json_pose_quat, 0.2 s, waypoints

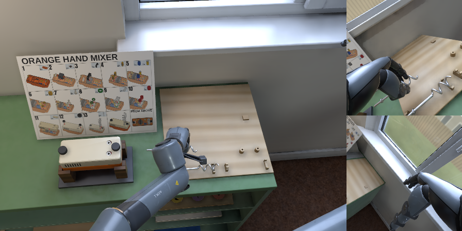R 421 -331 405, 0 0 -100, 100 0 0, 96, tips 17 -13 122, 29 106 123, 6 107 125, -18 107 121. L 499 131 77, -4 -16 -99, -88 47 -4, 17, tips 16 -32 123, 25 -65 124, 6 -65 124, -13 -40 59. Camera 104 381 1011, 48 -24 -84, -41 -91 4
{"right": {"position": [0.421, -0.331, 0.405], "rotation": [0.001, -0.709, -0.705, -0.001], "gripper": 0.096, "thumb": [0.017, -0.013, 0.122], "index": [0.029, 0.106, 0.123], "middle": [0.006, 0.107, 0.125], "ring": [-0.018, 0.107, 0.121]}, "left": {"position": [0.499, 0.131, 0.077], "rotation": [0.059, 0.513, -0.854, 0.058], "gripper": 0.017, "thumb": [0.016, -0.032, 0.123], "index": [0.025, -0.065, 0.124], "middle": [0.006, -0.065, 0.124], "ring": [-0.013, -0.040, 0.059]}}

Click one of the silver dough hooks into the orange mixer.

{"right": {"position": [0.422, -0.330, 0.405], "index": [0.029, 0.106, 0.124]}, "left": {"position": [0.502, 0.139, 0.109], "rotation": [0.119, 0.515, -0.844, 0.091], "gripper": 0.002, "thumb": [0.021, -0.062, 0.109], "index": [0.024, -0.048, 0.118], "middle": [0.006, -0.048, 0.117], "ring": [-0.013, -0.041, 0.057]}}
